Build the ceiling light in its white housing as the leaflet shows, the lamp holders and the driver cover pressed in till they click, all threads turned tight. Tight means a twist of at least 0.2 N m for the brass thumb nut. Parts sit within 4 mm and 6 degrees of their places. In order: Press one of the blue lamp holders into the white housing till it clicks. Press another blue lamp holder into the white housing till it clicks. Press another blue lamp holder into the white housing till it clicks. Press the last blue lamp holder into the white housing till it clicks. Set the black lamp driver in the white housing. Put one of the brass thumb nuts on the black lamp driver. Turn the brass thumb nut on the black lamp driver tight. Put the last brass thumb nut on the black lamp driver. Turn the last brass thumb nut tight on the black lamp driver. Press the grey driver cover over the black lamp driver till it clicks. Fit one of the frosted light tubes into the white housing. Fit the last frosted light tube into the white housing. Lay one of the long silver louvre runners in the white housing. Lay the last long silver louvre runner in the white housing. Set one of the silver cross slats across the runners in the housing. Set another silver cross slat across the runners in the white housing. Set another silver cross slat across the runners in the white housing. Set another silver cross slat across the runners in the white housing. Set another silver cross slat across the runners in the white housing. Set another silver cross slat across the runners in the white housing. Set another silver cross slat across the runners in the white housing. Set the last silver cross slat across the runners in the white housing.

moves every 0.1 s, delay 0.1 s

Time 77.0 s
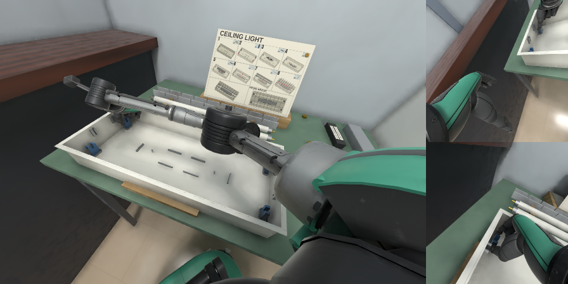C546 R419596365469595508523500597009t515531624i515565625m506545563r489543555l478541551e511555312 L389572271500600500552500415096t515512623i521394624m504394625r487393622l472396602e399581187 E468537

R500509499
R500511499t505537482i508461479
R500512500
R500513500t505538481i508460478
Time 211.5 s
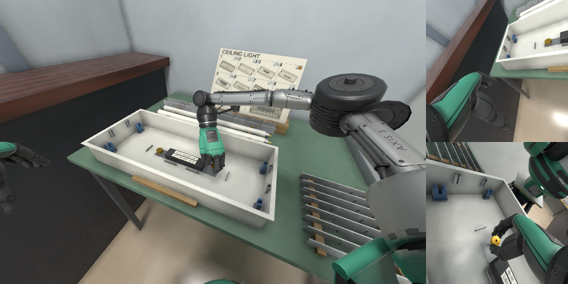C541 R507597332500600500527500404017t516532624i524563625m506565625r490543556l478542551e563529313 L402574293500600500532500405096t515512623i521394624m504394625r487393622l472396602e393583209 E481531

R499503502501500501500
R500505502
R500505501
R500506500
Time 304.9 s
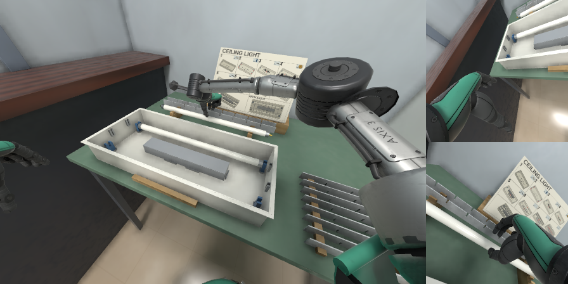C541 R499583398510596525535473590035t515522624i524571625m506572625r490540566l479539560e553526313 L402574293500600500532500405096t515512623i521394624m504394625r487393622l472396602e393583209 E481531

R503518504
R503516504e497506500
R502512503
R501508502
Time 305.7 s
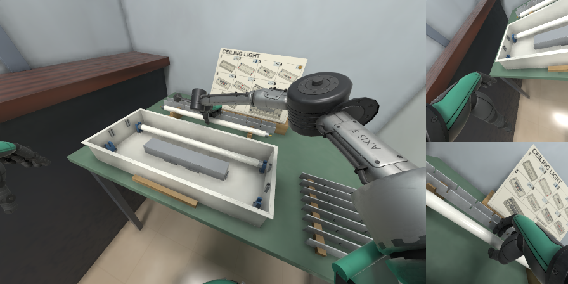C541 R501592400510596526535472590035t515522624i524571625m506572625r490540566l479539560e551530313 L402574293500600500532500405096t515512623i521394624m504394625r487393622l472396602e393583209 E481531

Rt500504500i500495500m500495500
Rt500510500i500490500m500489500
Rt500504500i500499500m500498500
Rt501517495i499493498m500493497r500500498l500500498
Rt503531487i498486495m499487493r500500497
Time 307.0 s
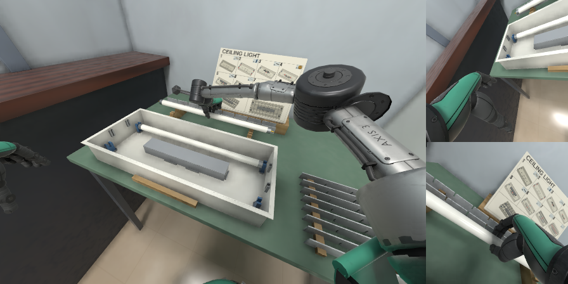C541 R499582397509597524535474590019t515531623i524565625m507565625r490540559l479540553e554523312 L402574293500600500532500405096t515512623i521394624m504394625r487393622l472396602e393583209 E481531

R479481461493501502500i497480492r500501498l500501498
R477487455492500503500
R477491453491500503500t505537482i497481493
R478495452491500503500t505536482m497482491r499501499l500501499e498492498
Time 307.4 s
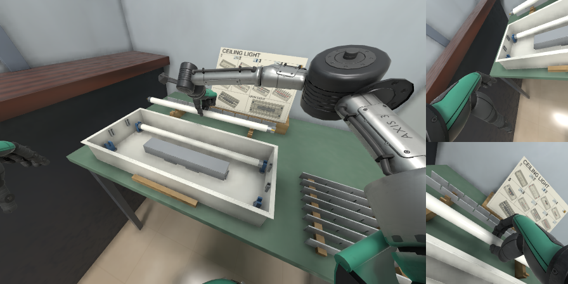C541 R491574380505599515537485592019t515531623i524564625m508565625r490541557l479541551e555518311 L402574293500600500532500405096t515512623i521394624m504394625r487393622l472396602e393583209 E481531

R478497450491500503500e498493498
R479498449491500503500e496492498
R480501449491500503500
R481503450491500503500t505538481i498479492r500501500
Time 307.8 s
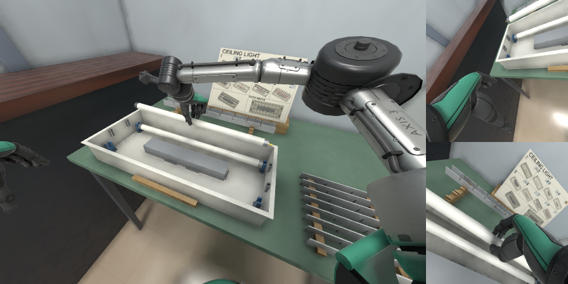C541 R482573359501600503537497593019t515531623i523565625m505565624r490542556l478542551e554515311 L402574293500600500532500405096t515512623i521394624m504394625r487393622l472396602e393583209 E481531

R482505449491500504500
R483506449491500503500
R485508450491499503500e493500500
R487512455492499503500
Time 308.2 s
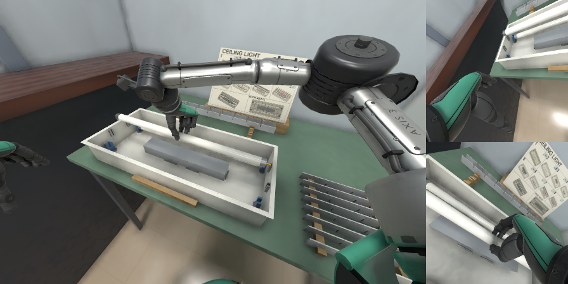C541 R474575338496600491537510593019t515531623i524565625m505565624r490543556l478542551e551516311 L402574293500600500532500405096t515512623i521394624m504394625r487393622l472396602e393583209 E481531

R490517465494500502500t505537482i496480493
R493523477496500501500
R497527489
R499525496
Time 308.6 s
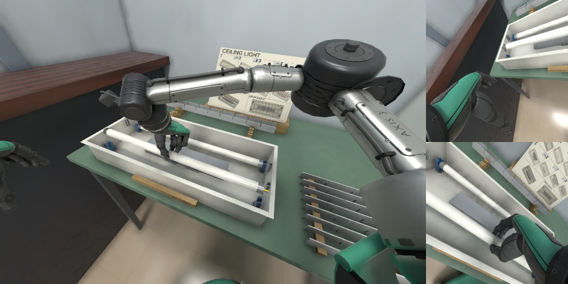C541 R471583325494599484536517592019t515531623i522565625m505564624r490543556l478542551e549520312 L402574293500600500532500405096t515512623i521394624m504394625r487393622l472396602e393583209 E481531

R500518499499500500500
R500510500t504536483i499479492m500483493
hold
hold
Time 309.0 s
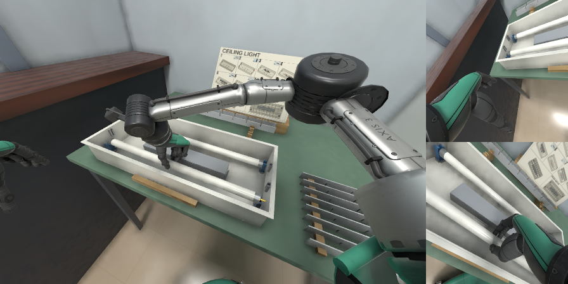C541 R471590325494598483536518592019t515531623i523565625m505565625r490543556l478542551e548522312 L402574293500600500532500405096t515512623i521394624m504394625r487393622l472396602e393583209 E481531

hold
Rt504534484i497481493
hold
Rt503533485i497482493m501484492
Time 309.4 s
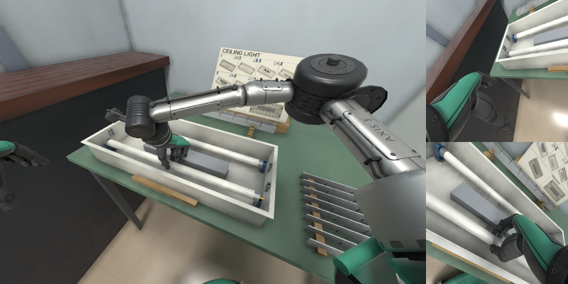C541 R471590325494598483536518592019t515531623i524565625m505565625r490543556l478542551e548522312 L402574293500600500532500405096t515512623i521394624m504394625r487393622l472396602e393583209 E481531

hold
Rt503532486m500484493
hold
R500500501501499500500t505533485
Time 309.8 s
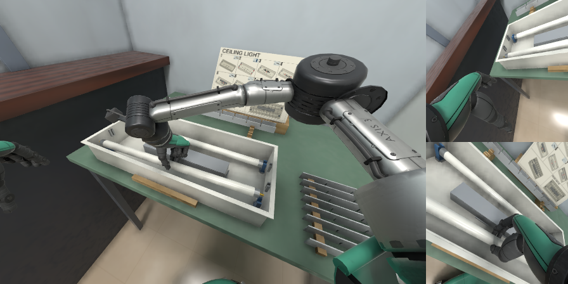C541 R471590325494598483536518592019t514531623i524564625m507565625r490543556l478542551e548522312 L402574293500600500532500405096t515512623i521394624m504394625r487393622l472396602e393583209 E481531

R501502501502499500500
R501505501503499500500
R500507501503500500500
R500509500502500500500
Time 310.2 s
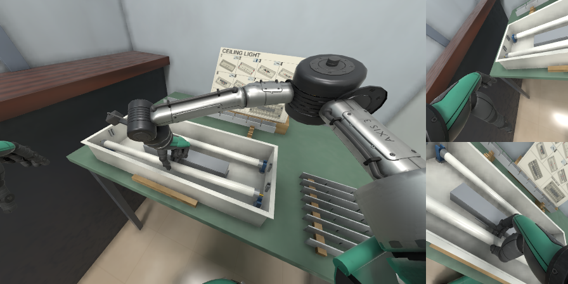C541 R471592325494599487535515593019t514531623i524564625m507565625r490543556l478542551e548523312 L402574293500600500532500405096t515512623i521394624m504394625r487393622l472396602e393583209 E481531

R500508500
R500506499e499500500
R500503499e497497499
Re498497499
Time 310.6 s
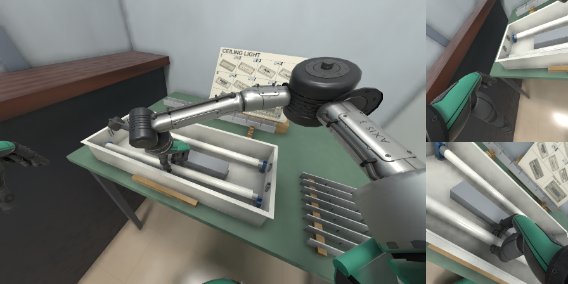C541 R471595325494599487535514593019t514531623i524564625m507565625r490543556l478542551e547524312 L402574293500600500532500405096t515512623i521394624m504394625r487393622l472396602e393583209 E481531

hold
hold
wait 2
R500500500t506533485m499483492
R500501500
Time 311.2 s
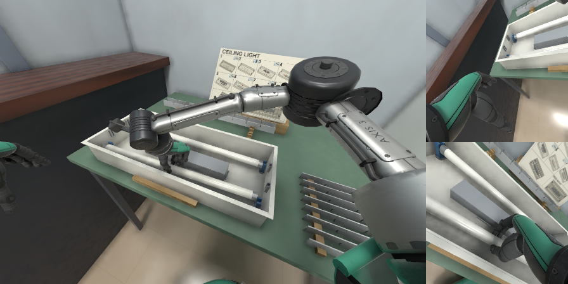C541 R471596325494599487535514593019t514531623i524564625m507565625r490543556l478542551e547524312 L402574293500600500532500405096t515512623i521394624m504394625r487393622l472396602e393583209 E481531

R500504500
R500505500
R501504500
R501502500
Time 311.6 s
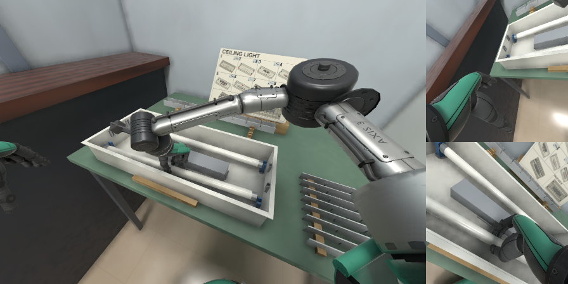C541 R470597326494599487535514593019t514531623i524564625m507565625r490543556l478542551e547525312 L402574293500600500532500405096t515512623i521394624m504394625r487393622l472396602e393583209 E481531

R500501500
hold
hold
hold
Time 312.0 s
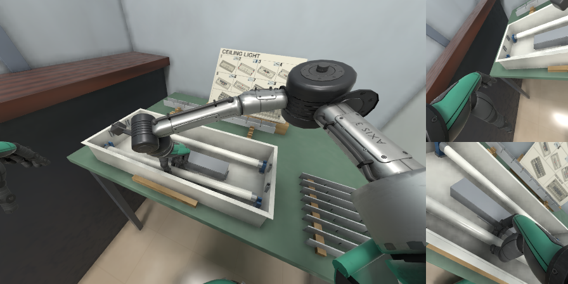C541 R470598326494599487535514593019t514530624i524564625m507565625r490543556l478542551e547525312 L402574293500600500532500405096t515512623i521394624m504394625r487393622l472396602e393583209 E481531

Rt503518494i498491497m499491496
Rt499500500i500499500m500499500
Rt500499500i500501500m500501500
Rt500499500i500502500m500502500
Rt500499500i500502500m500502500
R501500499t500496500i500503500m500503500r500500501l500500501
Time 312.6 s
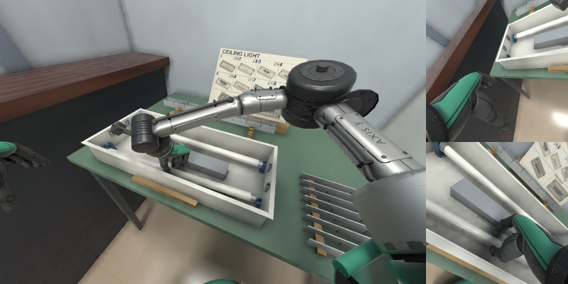C541 R470598326494599487535514593024t514528624i524566625m507567625r490543556l478542551e547525312 L402574293500600500532500405096t515512623i521394624m504394625r487393622l472396602e393583209 E481531

Rt501493500i500506500m500505500r500498504l500499503
Ri500504500m499504500r500499503l501497504
R500500500r500498506l500499504
Ri500501500l500499502
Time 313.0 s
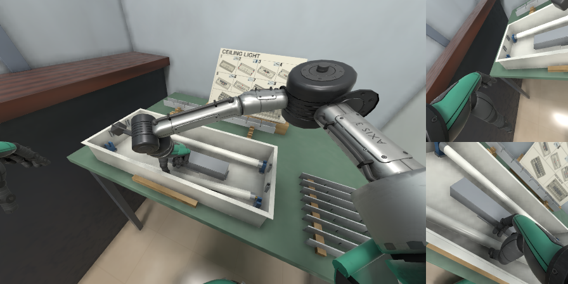C541 R471598326494599487535514593035t515522624i524571625m507572625r490541560l478539555e547525312 L402574293500600500532500405096t515512623i521394624m504394625r487393622l472396602e393583209 E481531

Rr500500504l500500502
R500499500r500500502
Rr500500502l501500502
Rr500500502
Rr500500502l501500502
Rl500500502
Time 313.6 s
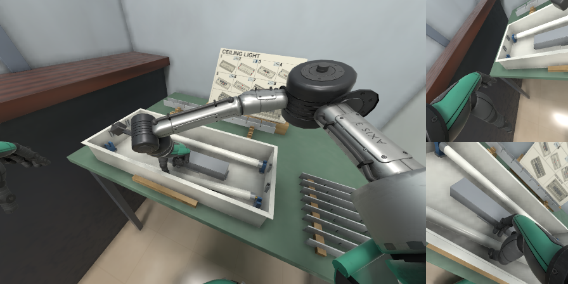C541 R471598326494599487535514593036t515521624i524572625m506572625r490540566l479539559e547525312 L402574293500600500532500405096t515512623i521394624m504394625r487393622l472396602e393583209 E481531

hold
Rl500500501
hold
R500500499501499500500
R500501499501497500500t501508499i499496499m500496499r500500499l500500499
R500502498500495500500t500501500i500498500m500498500r500499500l501500500
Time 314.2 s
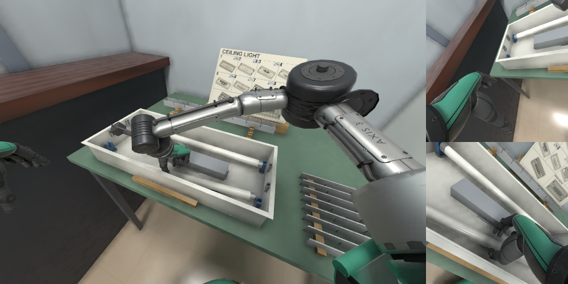C541 R471598325494599488533513594033t515523624i524571625m506571625r490540566l479539559e547525312 L402574293500600500532500405096t515512623i521394624m504394625r487393622l472396602e393583209 E481531

R499504498500494500500t500507499i500497500m500497499r500500499
R499506498500494500500t501516497i499492499m500492498r500500497l500500498
R500508499500496500500t500502500i500499500m500499500r500501500l500500501
R500508499500498500500t500493502i500503501m500503502r500500501l500500501
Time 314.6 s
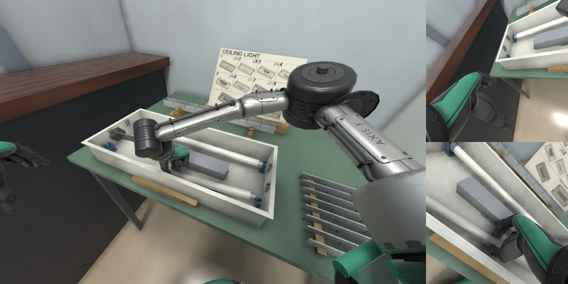C541 R470601325495599488526513596015t516535622i523565624m506565624r490540564l479539558e548526313 L402574293500600500532500405096t515512623i521394624m504394625r487393622l472396602e393583209 E481531

R500508499t499488503m500506502
R500508500t499491502
R501507501t500497500
Rt500500499m500504500
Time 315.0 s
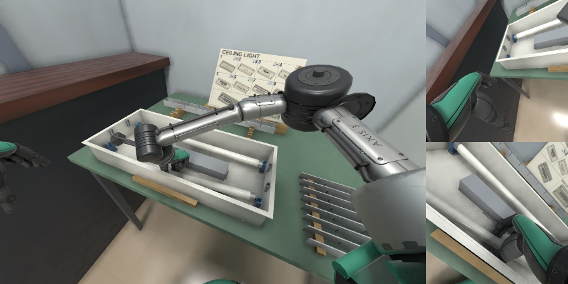C541 R470602325496599489525512596032t515522625i523570626m506568625r490540566l479539560e547527313 L402574294500600500532501405096t515512623i521394624m504394625r487393622l472396602e393583210 E481531

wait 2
Rm500506501
hold
Rt500500501i500498499m500501500
R501506501t501507499i500495499m500497499r500500499l500500499
Rt501515497i499492498m500493498r500500497l500500497
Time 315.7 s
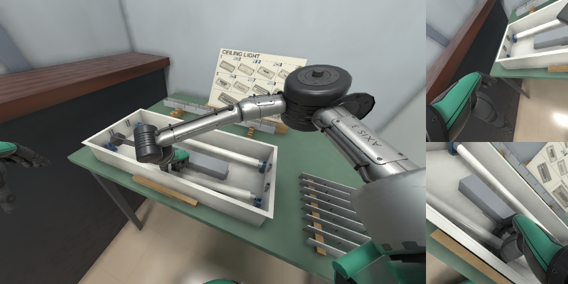C541 R470602325496599489525511596028t515525624i523569625m506567625r490540566l479539560e547527313 L402574294500600500532500405096t515512623i521394624m504394625r487393622l472396602e393583210 E481531

Rt500499500i500500501m500501500r500500501l501500500
R501505500m500502501r500500501l500500501
Rt499495501i501502501m500503501
Rt500498501
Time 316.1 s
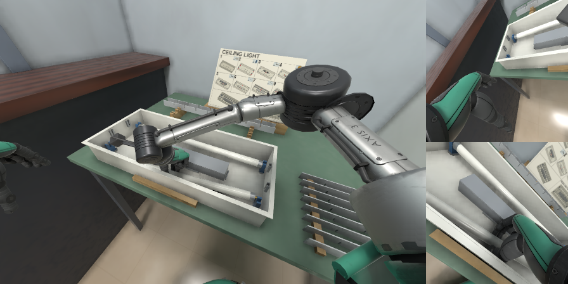C541 R470603325496599490525511596026t515526624i523568626m506567625r490540566l479539559e547527313 L402574294500600500532500405096t515512623i521394624m504394625r487393622l472396602e393583210 E481531

hold
Rt500501500
R501504501498500499500
R501504501497500497500
R500503501496499495500
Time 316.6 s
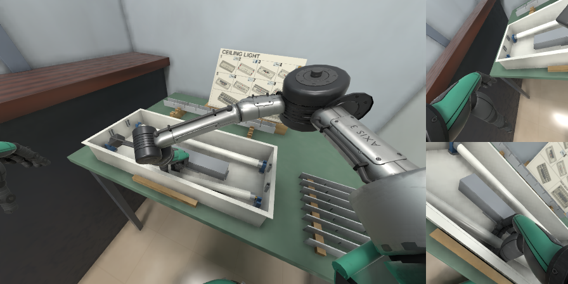C541 R470603325498599489525511596027t515526625i524568626m506568625r490540566l478539559e546527313 L402574293500600500532500405096t515512623i521394624m504394625r487393622l472396602e393583210 E481531

R499502501495499492500m500502500
R499502501495499492500
R499502501496499493500
R499503501497499495500
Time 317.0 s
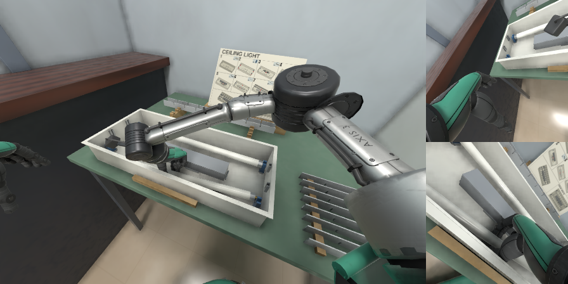C541 R470603324509598485525512596028t515526625i524568626m506568625r490540566l478539559e541527312 L402574293500600500532500405096t515512623i521394624m504394625r487393622l472396602e393583210 E481531

hold
R500504502
hold
Rm501502500
Rm502502500
hold
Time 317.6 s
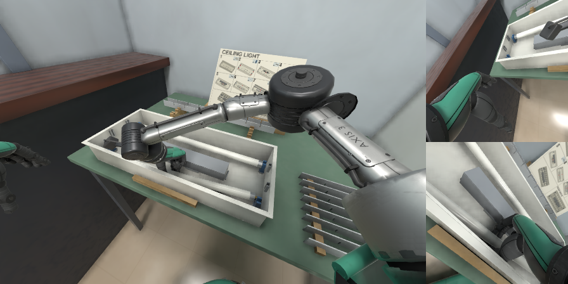C541 R470603325511598485526511596027t515526625i524568626m506568625r490540566l478539559e539527312 L402574294500600500532501405096t515512623i521394624m504394625r487393622l472396602e393583210 E481531

Rt500506499i500493499m501501500
hold
Rt500505500i499498500
Rt501506498i499494498m500497499
Rt503523492i498486496m500489496r500500498l501500498
Rt505537482i497478492m500482492r500500497
Rt505541479i496477491m500481491r500500497l501500497
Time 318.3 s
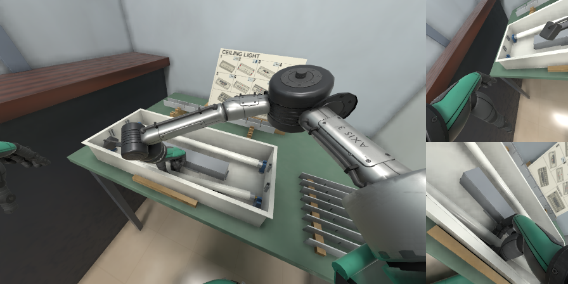C541 R470603325511598485526511596020t515530624i524565626m506565625r490540565l479539558e539527312 L402574293500600500532500405096t515512623i521394624m504394625r487393622l472396602e393583210 E481531

R500503500i496476491m499481491r500500497
Rm499481491r500500497l501500498
Rr500500497l500500498
Rt505538481i496477491m500482492r500500497l500500498
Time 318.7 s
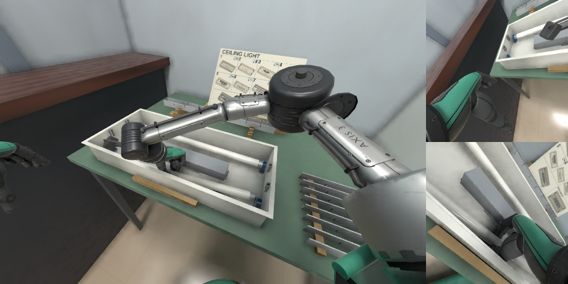C541 R470603325511598485525512596019t515531624i524565626m505565625r490540561l479539556e540527312 L402574293500600500532500405096t515512623i521394624m504394625r487393622l472396602e393583209 E481531

Rt505535483i496479492m500484493l500500498
Rt504533485i497480492m500485493r500501497l500501498
Rt504530487i498481493m500486494l500501498
R500501501i498482494
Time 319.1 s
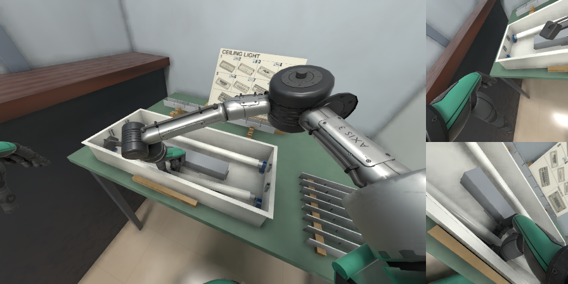C541 R470603325511598485525512596019t515531624i525565626m506565625r490541557l479540552e540527312 L402574293500600500532500405096t515512623i521394624m504394625r487393622l472396602e393583210 E481531

R500499501t503529488m499487495r499501499l500501499
R500496500i497483494
R500493500500500500500t503528489r499501499l500501499
R501490500t503527489r500502499
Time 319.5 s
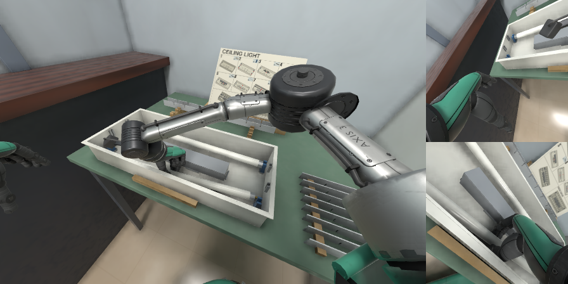C541 R470601324511598484525513596019t515531624i525565626m506565625r490542557l478541551e540527312 L402574293500600500532500405096t515512623i521394624m504394625r487393622l472396602e393583209 E481531

R501488500
R501486501500501500500e502491499
R500485501t503529488m500487494e502491499
R500485500e501493499
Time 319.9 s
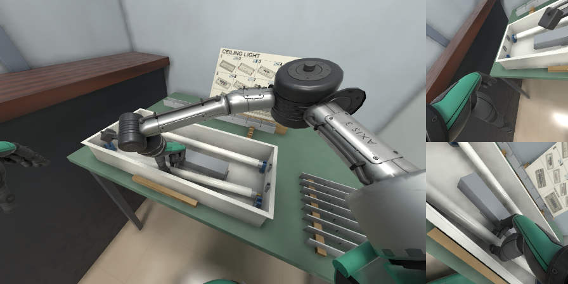C541 R470596325511598484526512596019t515531624i525565626m506565625r490543556l478541551e541523311 L402574293500600500532500405096t515512623i521394624m504394625r487393622l472396602e393583209 E481531

R500485500e502493499
R500486500e503493499
R501489500500501500500e501495499
R500491500e502495499
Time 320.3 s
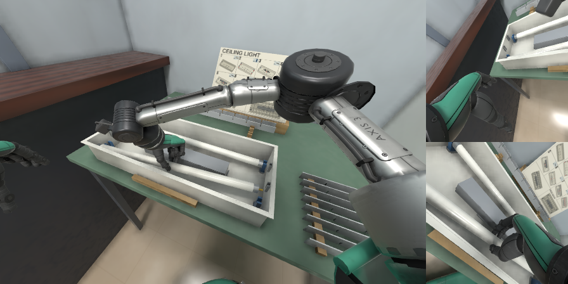C541 R471591325511598484527512596019t515531624i525565626m506565625r490543556l478541551e542521311 L402574293500600500532500405096t515512623i521394624m504394625r487393622l472396602e393583209 E481531

R500494501500502500500
R500497500500502500500
R501498501500503500500
R501499501500503500500
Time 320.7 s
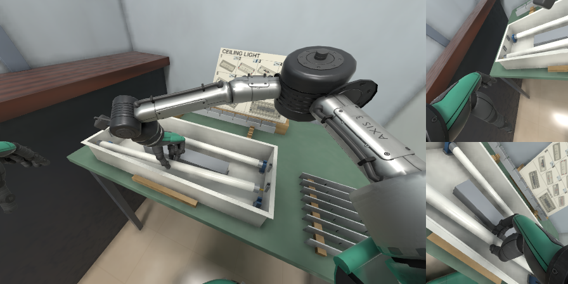C541 R471589325510598484530512595019t515531624i525565626m506565625r490543556l478541551e542520311 L402574293500600500532500405096t515512623i521394624m504394625r487393622l472396602e393583209 E481531

R501499501500503500500
R501499500500503500500
R501499500500503500500
R500500501500503500500t504530488i496482494m499486494
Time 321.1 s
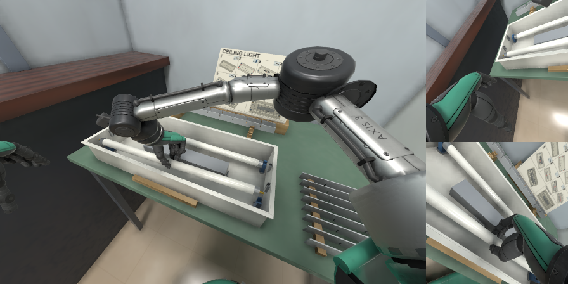C541 R471589325510598483534512593019t515531624i525565626m506565625r490543556l478541551e541520311 L402574293500600500532500405096t515512623i521394624m504394625r487393622l472396602e393583209 E481531

R500500501
hold
hold
hold
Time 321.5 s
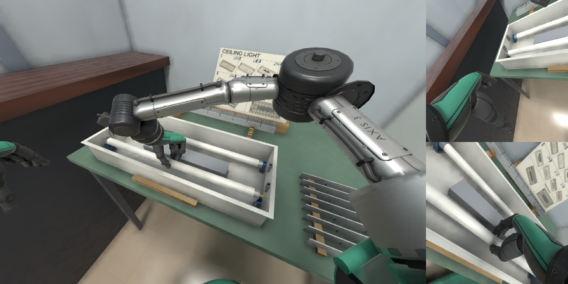C541 R471589326509598483535512593019t515531624i523565626m506565625r490543556l478541551e541521311 L402574293500600500532500405096t515512623i521394624m504394625r487393622l472396602e393583209 E481531

hold
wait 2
R500500499
R500501499
R501502499
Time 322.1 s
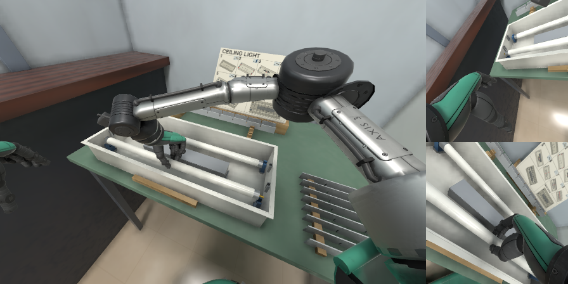C541 R471589325509598483535512593019t515531624i523565626m506565625r490543556l478541551e541521311 L402574293500600500532500405096t515512623i521394624m504394625r487393622l472396602e393583209 E481531

R501503499
R500505499
R500506500
R500505500
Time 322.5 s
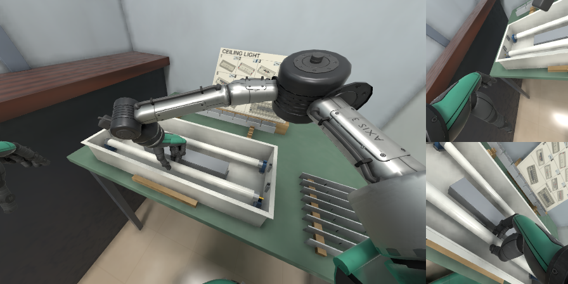C541 R471591325509598483535512593019t515531624i523565626m506565625r490543556l478541551e541522311 L402574293500600500532500405096t515512623i521394624m504394625r487393622l472396602e393583209 E481531

R500505500
R500505499t503529488m500487494
hold
R500501500
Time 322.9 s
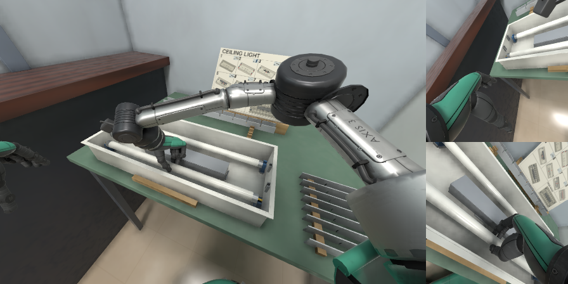C541 R471593325509598483535512593019t515531624i523565626m506565625r490543556l478541551e541523311 L402574293500600500532500405096t515512623i521394624m504394625r487393622l472396602e393583209 E481531

hold
Rt503530487
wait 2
R501500500
hold
R501501500500500501500
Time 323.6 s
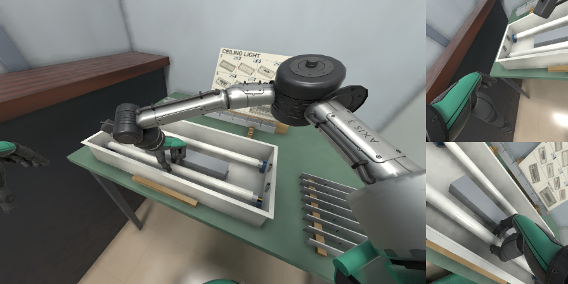C541 R471594325509598483535512593019t515531624i523565626m506565625r490543556l478541551e541523311 L402574293500600500532500405096t515512623i521394624m504394625r487393622l472396602e393583209 E481531

R500501500
R500502500
R500503500
R500504500
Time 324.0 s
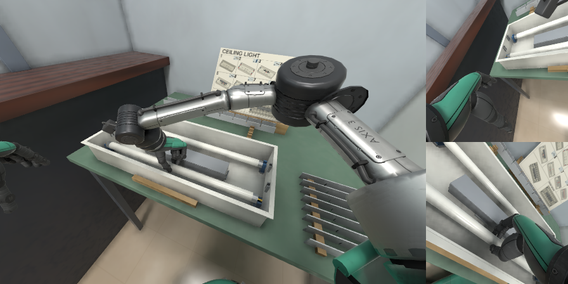C541 R471595325509598483535513593019t515531624i523565626m506565625r490543556l478541551e541524311 L402574293500600500532500405096t515512623i521394624m504394625r487393622l472396602e393583209 E481531

R500505499
R500505499
R500505500
R500504500
